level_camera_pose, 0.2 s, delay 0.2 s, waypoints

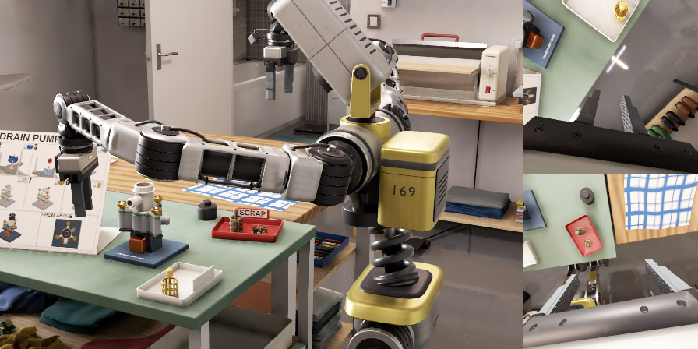R 49 345 2003, 0 100 0, 40 0 92, 110. L -364 501 1504, 4 100 0, -9 0 -100, 36. Base. Camera 704, 0 27 96, 100 0 0
R512586751500600500540500592110 L409625626504600500491500400036 B500500500

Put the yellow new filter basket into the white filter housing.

L427634626505600501493502400036
